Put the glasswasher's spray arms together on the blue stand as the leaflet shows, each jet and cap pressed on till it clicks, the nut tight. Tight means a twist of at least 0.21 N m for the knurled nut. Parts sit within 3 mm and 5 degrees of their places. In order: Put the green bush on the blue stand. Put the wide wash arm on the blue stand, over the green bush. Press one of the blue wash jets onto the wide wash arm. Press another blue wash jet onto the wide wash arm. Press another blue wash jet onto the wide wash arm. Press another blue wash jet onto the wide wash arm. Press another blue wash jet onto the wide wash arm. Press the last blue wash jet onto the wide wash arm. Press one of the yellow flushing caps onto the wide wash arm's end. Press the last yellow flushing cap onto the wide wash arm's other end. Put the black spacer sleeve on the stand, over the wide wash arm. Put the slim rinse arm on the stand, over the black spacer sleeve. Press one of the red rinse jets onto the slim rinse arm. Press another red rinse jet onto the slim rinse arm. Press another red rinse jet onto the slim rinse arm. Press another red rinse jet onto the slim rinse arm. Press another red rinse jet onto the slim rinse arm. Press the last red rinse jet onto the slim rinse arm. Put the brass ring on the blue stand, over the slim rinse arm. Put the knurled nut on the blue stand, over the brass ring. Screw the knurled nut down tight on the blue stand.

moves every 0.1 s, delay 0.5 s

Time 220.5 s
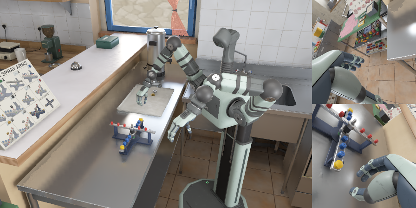C529 R482715644499600499425499434022t513522605i520556605m505556605r492534556e534614643 L530662476499600500591501542080t513510603i518411604m503411605r489410602e620616486

R497504555500508501500e494520527
R497505555500508500500e495522527
R497506555500508500500e499523530
R497507553501508501500e499525529
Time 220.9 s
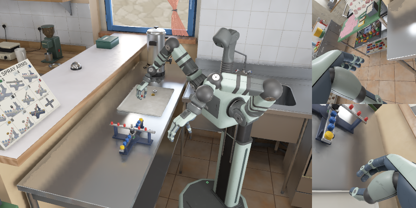C529 R481716664500600500419500442022t513522605i520556605m505556605r492534556e531618651 L529662476499600500591501542080t513510603i518411604m503411605r489410602e620616486

R497508554501508501500e501528530
R497510553500509500500e503532531
R497512553500509500500e505537532
R498515551501508501500e507541531
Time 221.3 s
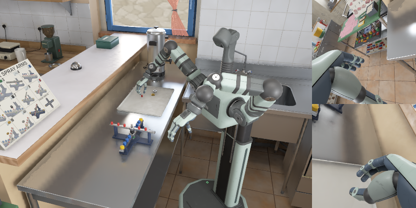C529 R480718690499600499412499453022t513522605i520556605m505556605r492534556e531628667 L529662476499600500591501542080t513510603i518411604m503411605r489410602e620616486

R498517545501507501500e509543528
R498519537501507501500e510542525
R499518526501505501500e508536517
R500518516501504501500e506528512
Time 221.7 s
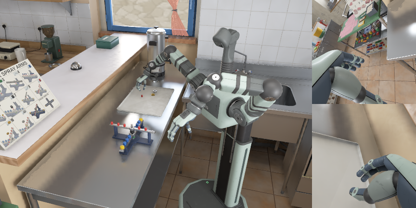C529 R479722710500600499407499462022t513522605i520556605m505556605r492534556e531638677 L529662476499600500591501542080t513510603i518411604m503411605r489410602e620616486

R501513507e502517505
R501506502500501500500
hold
hold
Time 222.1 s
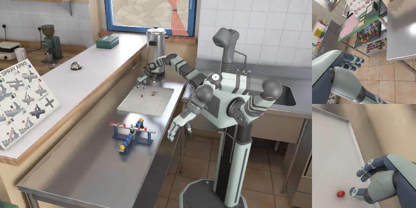C529 R477730728499600500404499472022t513522605i520556605m505556605r492534556e535655689 L529662476499600500591501542080t513510603i518411604m503411605r489410602e620616486

hold
hold
hold
R502499498
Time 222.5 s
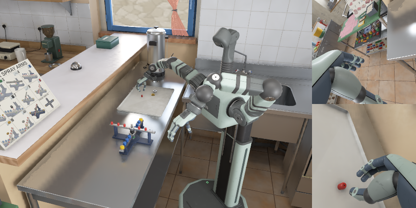C529 R477735731499600500403499474022t513522605i520556605m505556605r492534556e537664692 L529662476499600500591501542080t513510603i518411604m503411605r489410602e620616485

hold
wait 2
R502509497501500500500
R502519495501499499500
R502521496
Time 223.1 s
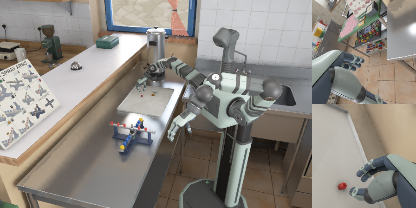C529 R477735730499600500403499474022t513522605i520556605m505556605r492534556e537663692 L529662476499600500591501542080t513510603i518411604m503411605r489410602e620616485

R502518499t500503500i500498500m500498500
R502514500t500506500i500495500m500495500
R502509500t500506500m500495500
R501504499t500506500i500495500m500494500
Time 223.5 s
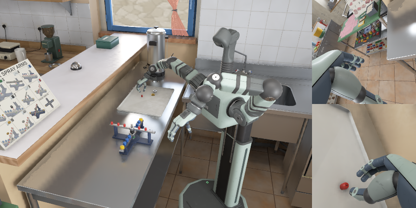C529 R478739729500600501404500474022t513522605i520556605m505556605r492534556e536664691 L530662476499600500591501542080t513510603i518411604m503411605r489410602e620616486

Rt500506500i500495500m500494500
R501499499t500506500i500495500m500494500
Rt500501499i500494500m500500499
Rt500506498i499498499m500497498
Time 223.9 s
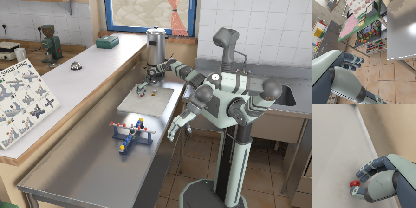C529 R478746729500600501404500473014t513526605i520553605m505553606r492534556e536668692 L529662476499600500591501542080t513510603i518411604m503411605r489410602e620616486

Rt500511496i499497498m500495497r500500498
R502498500t501512496
R501489499r500500497
R501480496t501510497i499496499
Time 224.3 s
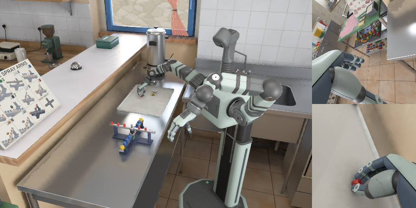C529 R478746729500600501404500473008t513528606i521549606m505549606r492534556e536668692 L529662476499600500591501542080t513510603i518411604m503411605r489410602e620616485

R503474485500498500500r500500498
R505473473500495500500
R507474460500492500500i499495498r500500498
R508476451500489500500t501511497i499494498m499494498r500500498
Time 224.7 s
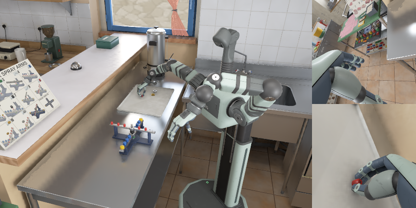C529 R478746729500600501404500473007t513530605i520549605m506549605r492534554e537668692 L529662476499600500591501542080t513510603i518411604m503411605r489410602e620616486

R509479448500488500500t501512496m499493497r500500498
R509482447500488500500r500500498e490466468
R510485446499488500500m500494497r500501498e495467469
R510485445499488499500t501512496i498494498r500501498e495472467
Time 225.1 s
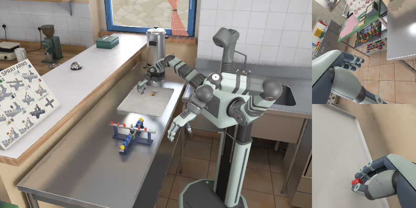C529 R479735722500600501405500469007t513530605i520550606m506549606r492534552e532657687 L529662476499600500591501542080t513510603i518411604m503411605r489410602e620616485

R510486445499488499500e497474467
R509487445500488500500e501474468
R509487444500488500500r500501499
R510488445499488499500
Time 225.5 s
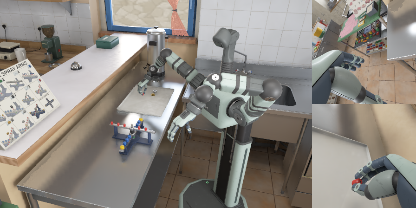C529 R482727697499600501412500452006t513530605i521549605m505549605r492534549e524638669 L529662476500600500591501542080t513510603i518411604m503411605r489410602e620616486

R510489445499488499500
R510490445500488500500
R509490445500488500500
R509490445499488500500
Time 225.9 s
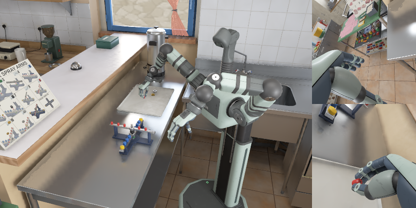C529 R484722677499600501421500439007t513530605i520549605m505549605r492535548e523630659 L529662476499600500591501542080t513510603i518411604m503411605r489410602e620616486

R509491446499489500500
R509492446500489500500
R509493446500488500500
R509494446500488500500e510498459
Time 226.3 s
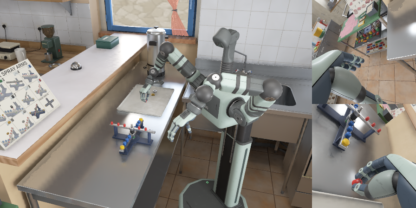C529 R488718654499600501432500426007t513530605i520549605m505549605r492536547e523623643 L529662476499600500591501542080t513510603i518411604m503411605r489410602e620616486

R509494445499488500500e512500459
R510495445499489499500e514500463
R510496445499488500500e518495473
R509497446500488500500e518496476
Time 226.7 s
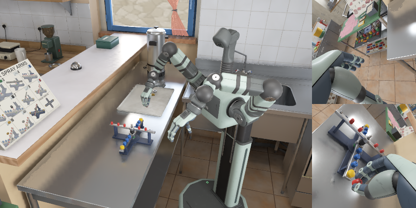C529 R491714627499600501448500415007t513530605i520549605m505549605r492536547e528617622 L530662476499600500591501542080t513510603i518411604m503411605r489410602e620616486

R509499448500489500500e516498480
R508500449500489500500e513500484
R507503454499490500500e507500492
R506506462499492500500e501500499
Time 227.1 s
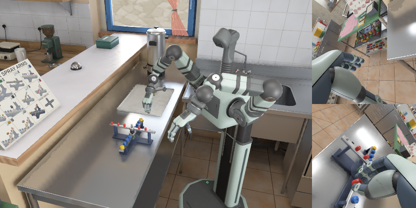C529 R494712603499600500463500407007t513530605i520549605m505549605r492536547e534616607 L530662476499600500591501542080t513510603i518411604m503411605r489410602e620616486

R505509473499494500500e496501502
R503510483499496501500e493504500
R502507493500498501500
hold
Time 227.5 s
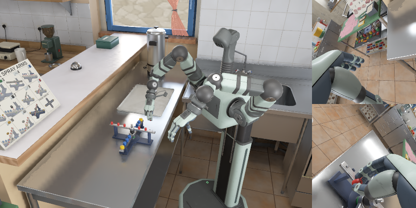C529 R497712584500600501477501403007t513530605i520549605m505549605r492536547e539616600 L530662476499600500591501542080t513510603i518411604m503411605r489410602e620616486

R501500501
hold
hold
hold
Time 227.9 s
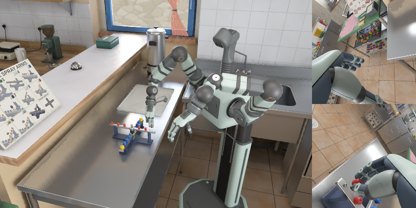C529 R498716573499600500484500401007t513530605i520549605m505549605r492536547e539616600 L530662476499600500591501542080t513510603i518411604m503411605r489410602e620616486

R500500502
R500500503
R500500503
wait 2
R503503502499500500500
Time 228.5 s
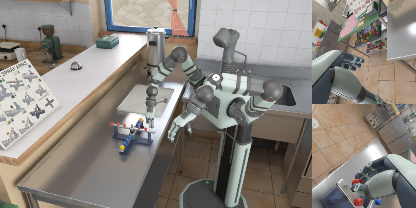C529 R498717573499600500485500401007t513530605i520549605m505549605r492536547e538616599 L530662476499600500591501542080t513510603i518411604m503411605r489410602e620616486

R505507502
R504510502t500512496
R502510501
R501508501
R501505501
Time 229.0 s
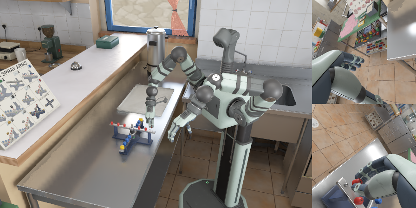C529 R498717574499600500485500401007t513530605i520549605m505549605r492536547e538617600 L530662476499600500591501542080t513510603i518411604m503411605r489410602e620616486

R501504502
R501503502
R500503501
R500503501
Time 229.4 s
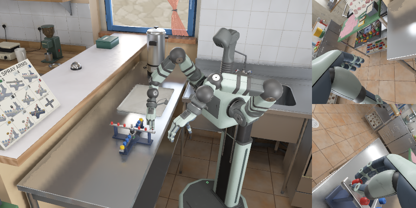C529 R499721574499600500485500401007t513530605i520549605m505549605r492536547e535619599 L530662476499600500591501542080t513510603i518411604m503411605r489410602e620616486

hold
hold
Rt500509497i499495498m500496498
Rt500503499i500498499m500498499
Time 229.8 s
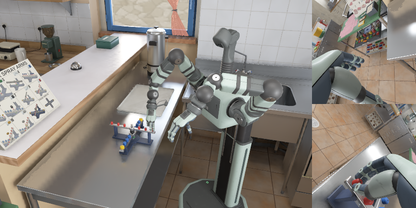C529 R499723574499600500485500401007t513530605i520549605m505549605r492536547e534619599 L530662476499600500591501542080t513510603i518411604m503411605r489410602e620616486

Rt500499500i500501500m500501500
hold
Rt500499500i500501500m500501500
Ri500501500m500501500
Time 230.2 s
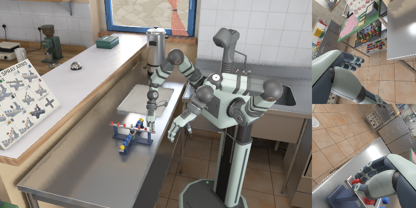C529 R499723574499600500485499401007t513530605i520549605m505549605r492536547e534620599 L530662476499600500591501542080t513510603i518411604m503411605r489410602e620616486

Rt500497500i500504500m500503500
Rt500493500i500507500m500507500r500499502
Rt500494500m500507500r500498505
Rt500496500i500503500m500503500r500498506
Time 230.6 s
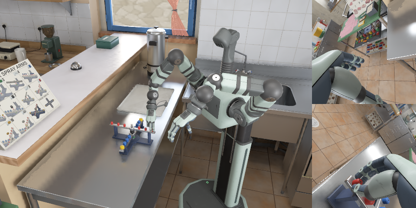C529 R499723574499600500485500401009t513528605i520550605m505550605r492536547e534620599 L530662476499600500591501542080t513510603i518411604m503411605r489410602e620616486

Rt500499500r500499505
Ri500499500r500500504
R501498501
R501493501
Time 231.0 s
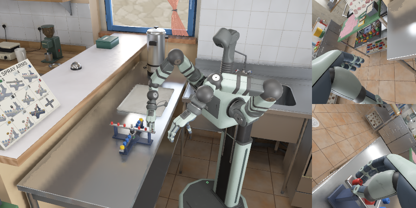C529 R499724574499600500485500401018t513524605i520555605m505555605r492535548e534620599 L530662476499600500591501542080t513510603i518411604m503411605r489410602e620616486

R500488499
R499489492
R499494485e503499498
R499500488e498500502
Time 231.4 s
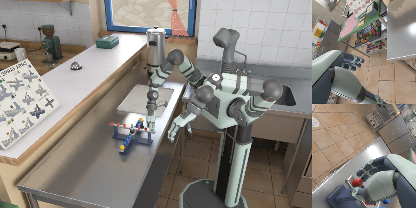C529 R499724574499600500485500401022t513522605i520557605m505557605r492534554e534620599 L530662476499600500591501542080t513510603i518411604m503411605r489410602e620616486

R500504496e494502505
R500506501
R501507502
Rt499500500
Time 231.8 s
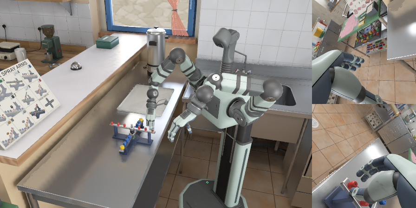C529 R499720572499600500484500401022t513522605i520556605m505556605r492534555e536618599 L530662476499600500591501542080t513510603i518411604m503411605r489410602e620616486

hold
Rt498500500
hold
R499504502
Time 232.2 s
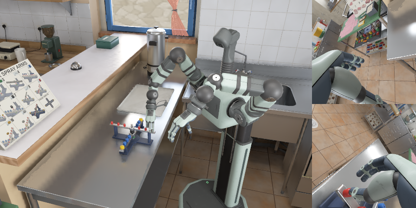C529 R499721569499600500484500401021t514523605i520556605m505556605r492534555e535618600 L530662476499600500591501542080t513510603i518411604m503411605r489410602e620616486

R499500502t498500500
R500495503
R500490507t498500500
R501485511t500499500
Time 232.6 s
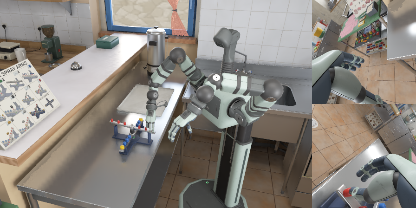C529 R499721569499600500484500401021t514523605i520556605m505556605r492534555e536618600 L530662475499600500591501542080t513510603i518411604m503411605r489410602e620616486

R502489509t501500500e499490523
Re492491534
Re488495539
R500499501e488499538
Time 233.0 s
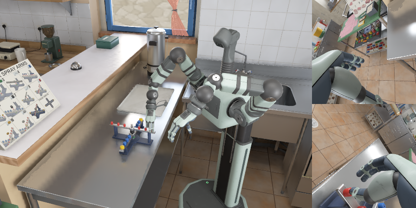C529 R499720569499600500484500401021t512523604i520556605m505556605r492534555e536618600 L530663475499600500591501542080t513510603i518411604m503411605r489410602e620616486

R500499501500499500500e488501539
Re488505538
R502499501e487508537
Re486510535
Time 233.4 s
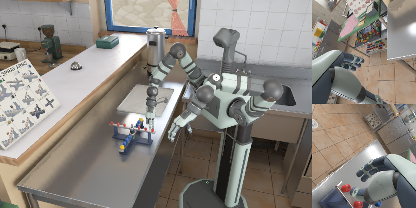C529 R499716572499600500484499401021t512522604i520556605m505556605r492534555e536614609 L530662475499600500591501542080t513510603i518411604m503411605r489410602e620616486

Re486513534
R500499501e485517533
Re486520531
Re486521528
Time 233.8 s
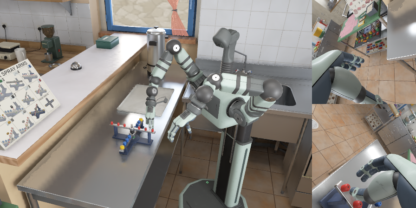C529 R498716572499600500485499401021t513522604i520556605m505556605r492534555e532614626 L530662476499600500591501542080t513510603i518411604m503411605r489410602e620616486

Re486524526
R501499500e487525523
Re487527521
R501499500500500501500e488526518
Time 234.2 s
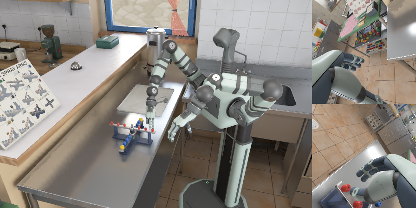C529 R499716572500600500485500401021t513522604i520556605m505556605r492534555e526619641 L530662476499600500591501542080t513510603i518411604m503411605r489410602e620616486

R500499501e488527515
Re489527513
Re490527511
Re491526508
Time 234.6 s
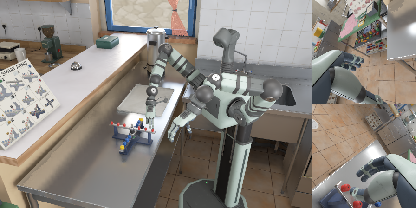C529 R499716572500600500485500401021t513522604i520556605m505556605r492534555e520631654 L530662476499600500591501542080t513510603i518411604m503411605r489410602e620617486

R501498504t500498500i500502500m500502500e494524510
R501493518500503500500t500494500i500506500m500505500e504517521
R501489534500505500500t500492500i500508500m500508500
R501488547500507500500
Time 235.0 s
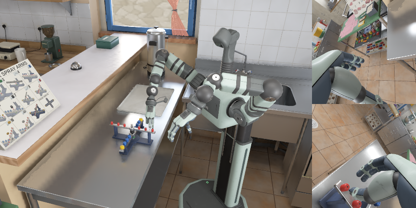C529 R498716572499600500485499401021t513522604i520556605m505556605r492534555e517640659 L530662476499600500591501542080t513510603i518411604m503411605r489410602e620616486

R501491553500509500500
R500493555500510500500
R500495555500510500500
R500497555501510500500
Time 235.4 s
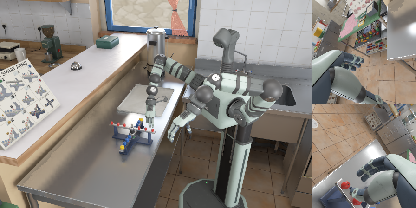C529 R498715575499600500483500401025t512521605i520558605m505558605r492534555e515649665 L529662475499600500591501542080t513510603i518411604m503411605r489410602e620616486

R501498555501510500500
R501499555501510500500
R501500555501510500500e530537514
R501500550501509500500e529523511
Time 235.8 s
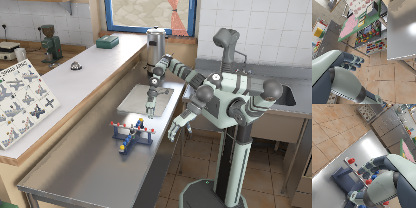C529 R499711599499600499470499405037t512515604i520564605m505564605r492534555e532662688 L530662476499600500591501542080t513510603i518411604m503411605r489410602e620616486

R501501547501508500500e531510511
R501500547501508500500e533501511
R501501552501509499500e535497510
R501502555501510500500e535494509
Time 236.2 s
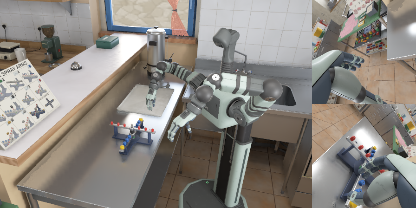C529 R499711622499600499456498410038t512514604i520564605m505565605r492534555e545681696 L530662476499600500591501542080t513510603i518411604m503411605r489410602e620616486

R501503555501510500500e534495506
R501504555501510500500e529495504
R500504553500510500500e524495502
R500505554500510500500e521491502
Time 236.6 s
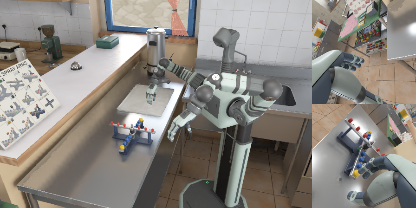C529 R499711640499600499447499415038t512514604i520564605m505565605r492534555e556684700 L529662476499600500591501542080t513510603i518411604m503411605r489410602e620616486

R501505554500510500500e518487502
R501506554501510500500e516482501
R501507553501510501500e512483501
R501508554501510501500 Le500500500
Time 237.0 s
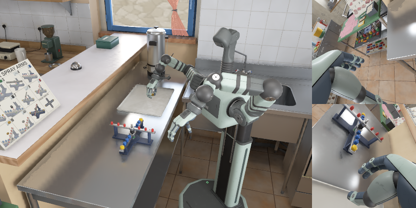C529 R499713663499600500435499424038t512514604i520564605m505565605r492534555e570682702 L530662476499600500591501542080t513510603i518411604m503411605r489410602e620616486

R501510553500510500500e499490500
R500512553500510500500e494491501
R500512553501510500500e488491499
R501515551501510500500e485491499
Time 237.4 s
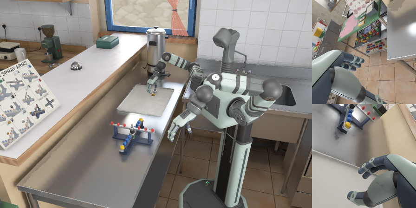C529 R500716689499600499424499435038t512514604i520564605m505565605r492534555e579675703 L529662476499600500591501542080t513510603i518411604m503411605r489410602e620616485

R501517549500510500500e481489499
R501520544500509500500
R500521535501508500500
R500521525501506500500
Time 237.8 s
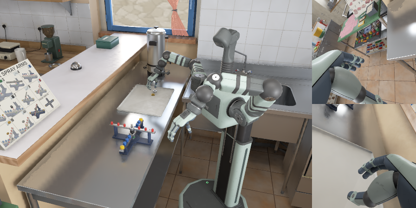C529 R500720709499600499416499446038t512514604i520564605m505565605r492534555e578672703 L529662476499600500591501542080t513510603i518411604m503411605r489410602e620616486

R501519515501504501500
R501513507
R501505502500501500500
hold
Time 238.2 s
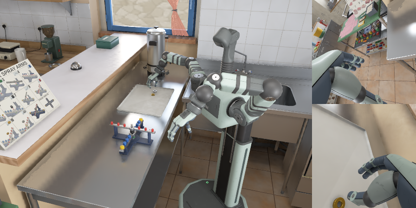C529 R500728730499600499409499458038t512514604i520564605m505565605r492534555e570669703 L530662476499600500591501542080t513510603i518411604m503411605r489410602e620616485

hold
hold
hold
R502499499
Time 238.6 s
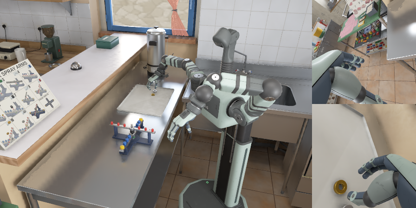C529 R500736738499600500407499463038t512514604i520564605m505565605r492534555e564671702 L529662476499600500591501542080t513510603i518411604m503411605r489410602e620616485

R503499498
hold
hold
R501498499
hold
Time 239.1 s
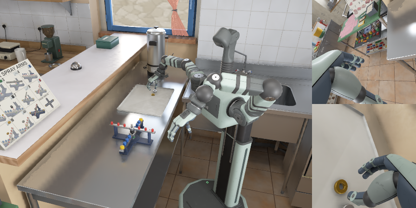C529 R500736738500600500407500464038t512514604i520564605m505565605r492534555e564671702 L529662476499600500591501542080t513510603i518411604m503411605r489410602e620616485

R501501499
R502511498500501500500
R503521496
R503523497
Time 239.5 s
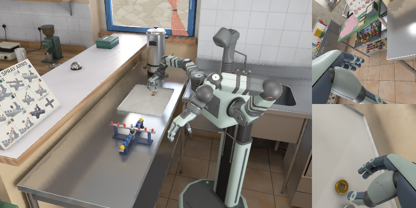C529 R500736738500600500407500464038t512514604i520564605m505565605r492534555e565671702 L530662476499600500591501542080t513510603i518411604m503411605r489410602e620616485

R501519499501500500500t500503500i500498500m500498500
R501514500t500506500i500495500m500495500
R501510499m500495500
R501505499t500505500i500495500m500495500
